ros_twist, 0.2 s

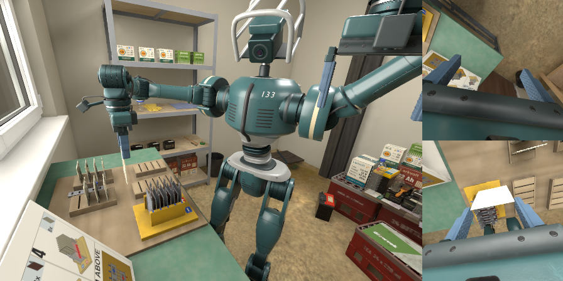R 483 -231 1107, 0 0 -100, -39 -92 0, 77. L 372 309 1306, 0 0 -100, 0 100 0, 110. Base. Camera 755 288 1350, -76 -54 -36, -59 80 5

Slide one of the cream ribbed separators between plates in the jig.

right_twist: {linear: {x: -0.105, y: 0.196, z: -0.012}, angular: {x: -0.03, y: -0.03, z: 0.00}}
right_gripper: {position: 0.067}
left_twist: {linear: {x: 0.000, y: 0.000, z: 0.000}, angular: {x: 0.00, y: 0.00, z: 0.00}}
left_gripper: {position: 0.110}
cmd_vel: {linear: {x: 0.000, y: 0.000}, angular: {z: 0.00}}
